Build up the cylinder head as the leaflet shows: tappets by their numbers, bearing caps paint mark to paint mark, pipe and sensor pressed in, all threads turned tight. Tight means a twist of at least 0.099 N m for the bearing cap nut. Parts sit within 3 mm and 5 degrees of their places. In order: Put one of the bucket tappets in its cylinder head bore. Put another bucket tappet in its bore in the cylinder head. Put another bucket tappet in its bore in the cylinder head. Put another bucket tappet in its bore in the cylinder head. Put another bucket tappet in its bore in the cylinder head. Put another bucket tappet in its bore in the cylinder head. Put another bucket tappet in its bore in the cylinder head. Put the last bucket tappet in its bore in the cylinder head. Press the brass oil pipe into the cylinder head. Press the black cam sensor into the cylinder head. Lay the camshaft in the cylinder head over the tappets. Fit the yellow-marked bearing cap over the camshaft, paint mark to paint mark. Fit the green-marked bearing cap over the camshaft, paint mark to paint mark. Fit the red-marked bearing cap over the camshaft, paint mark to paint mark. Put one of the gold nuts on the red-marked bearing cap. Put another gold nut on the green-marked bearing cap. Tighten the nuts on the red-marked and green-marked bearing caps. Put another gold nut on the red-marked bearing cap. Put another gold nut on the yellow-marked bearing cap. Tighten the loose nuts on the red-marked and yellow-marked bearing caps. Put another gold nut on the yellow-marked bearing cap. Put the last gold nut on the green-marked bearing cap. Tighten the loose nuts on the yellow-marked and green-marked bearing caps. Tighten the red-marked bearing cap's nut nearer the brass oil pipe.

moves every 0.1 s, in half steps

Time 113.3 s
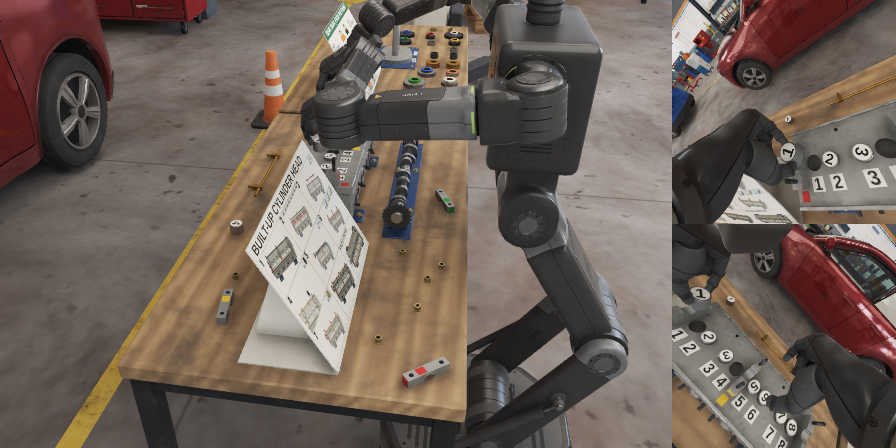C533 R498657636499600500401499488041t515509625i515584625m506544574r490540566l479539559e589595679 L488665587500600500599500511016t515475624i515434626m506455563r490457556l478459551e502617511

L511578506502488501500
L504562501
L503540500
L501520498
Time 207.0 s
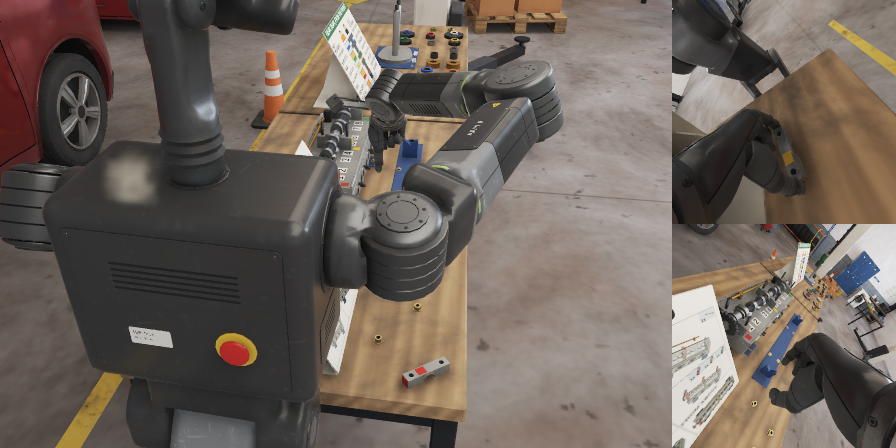C533 R521656547501600505505495600026t515519624i515575625m506543574r490541566l478539559e566588458 L440713498500600508503492600061t515505624i515400625m506456574r490460566l479461559e382642483

Lt501471501i501528502l501500497
Lm500500497r500500497l501499497
Lm500500497r500500497
Lm500500497r500500497l500500498
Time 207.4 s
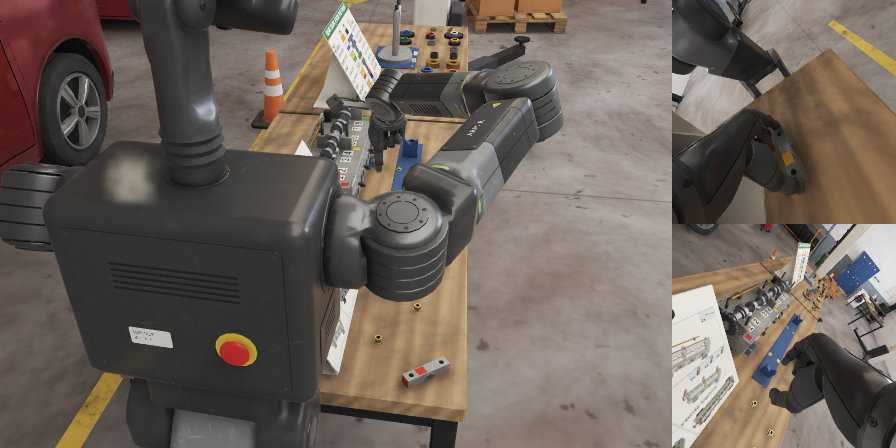C533 R521656547501600505505495600026t515519624i515575625m506543574r490541566l478539559e566588458 L440713498500600508503492600060t515504624i515402625m507456570r490460562l479460556e382642483

Lm500500497r500500497l500500498
hold
L500494500m500500497r500499497l500499498
L500488500
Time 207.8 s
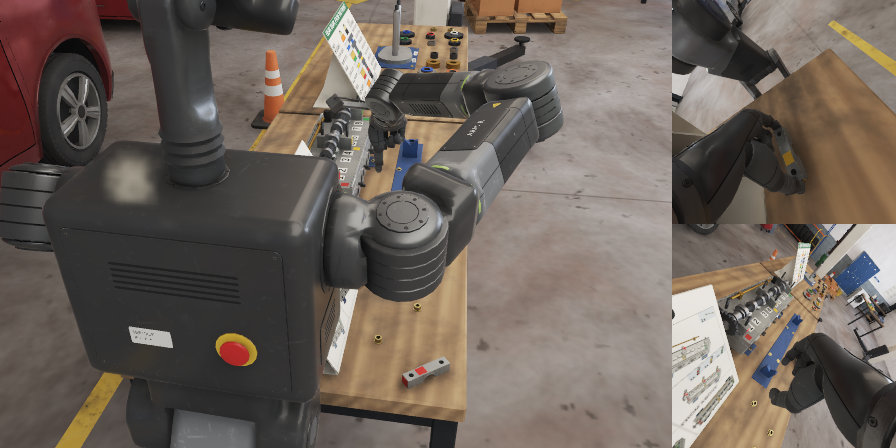C533 R521656547501600505505495600026t515519624i515575625m506543574r490541566l478539559e566588458 L440713498500600508503492600059t515504624i515402625m507456567r490460559l479460554e382642483

L500470497m500500497r500499498l500499498
L500450497
L500426497m500499498r500499499l500499499e487466513
L500408497
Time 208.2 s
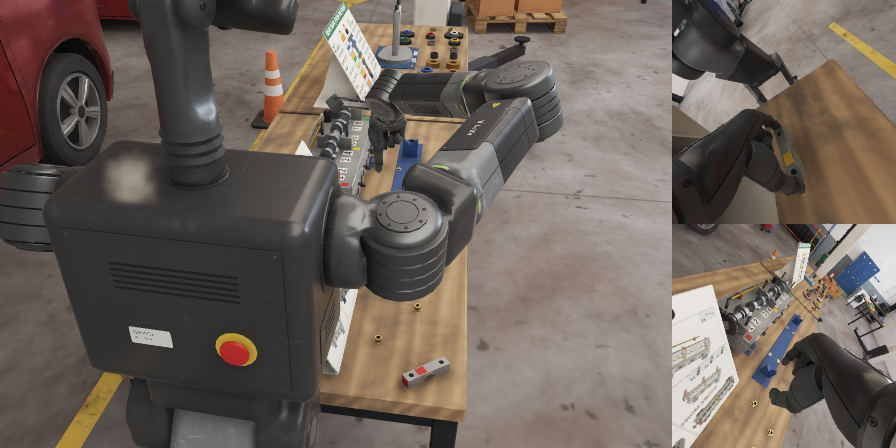C533 R521656547501600505504495600026t515519624i515575625m506543574r490541566l478539559e566588458 L440703498500600508503492600060t515504624i515402625m507456564r490458557l478459551e379638484

L501398498
L498396499r499499499
L501398498e496456515
L501404498e496440517
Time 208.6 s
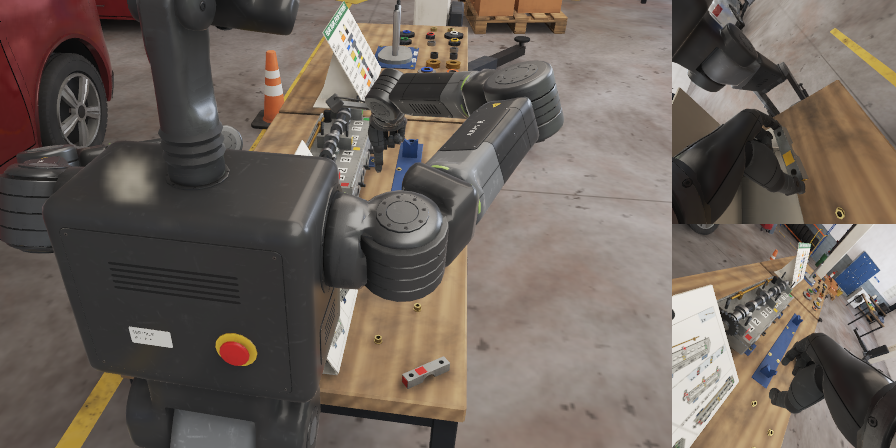C533 R521656547501600505505495600026t515519624i515575625m506543574r490541566l478539559e566588458 L440681498501600508503492600060t515504624i515402625m507455563r490457556l478458551e377629486

L500424497e496446515
L500450497
L500474497
hold
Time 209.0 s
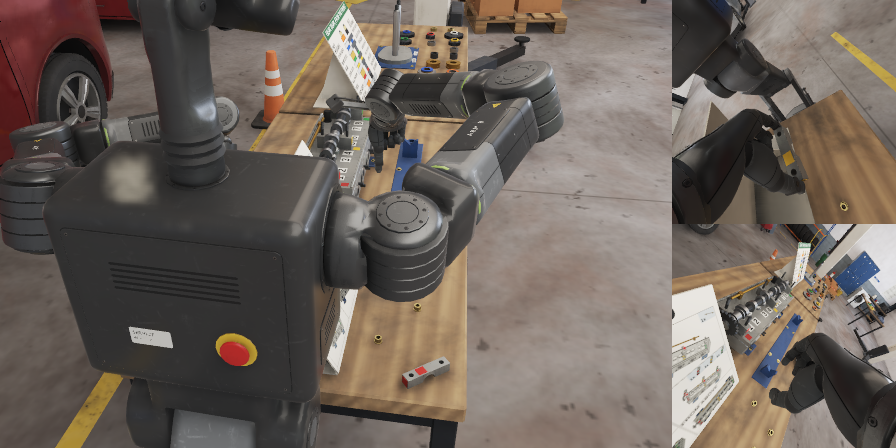C533 R521656547501600505505495600026t515519624i515575625m506543574r490541566l478539559e566588458 L440670498501600508503492600060t515504624i515402625m507455563r490457556l478458551e376621488

hold
hold
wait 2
B494498502
B484495506
